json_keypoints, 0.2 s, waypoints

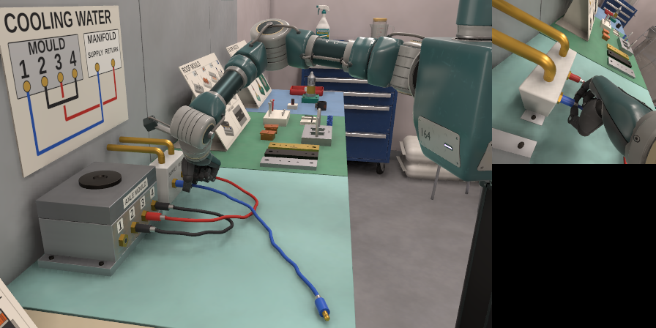R 542 -276 30, 20 -8 -98, -38 -93 0, 0, tips 16 37 105, 19 56 108, 6 45 63, -10 43 56, -22 42 51. Base. Camera 533 715 456, -12 -93 -34, -99 12 0
{"arm": {"points": [518.5, -266.8, 147.5, 546.3, -266.8, 30.4, 538.7, -285.3, 30.3], "thumb": [16.3, 37.3, 104.8], "index": [18.6, 56.0, 107.6], "middle": [6.2, 45.0, 62.8], "ring": [-10.1, 42.7, 55.8], "little": [-21.8, 41.8, 51.1]}, "base": [0.0, 0.0, 0.000]}

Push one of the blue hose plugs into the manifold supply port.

{"arm": {"points": [514.3, -266.1, 147.5, 542.3, -266.2, 30.3, 534.7, -284.9, 30.3], "thumb": [19.6, 49.8, 98.0], "index": [21.8, 42.5, 99.6], "ring": [-10.6, 42.1, 56.2], "little": [-21.2, 41.5, 51.5]}}
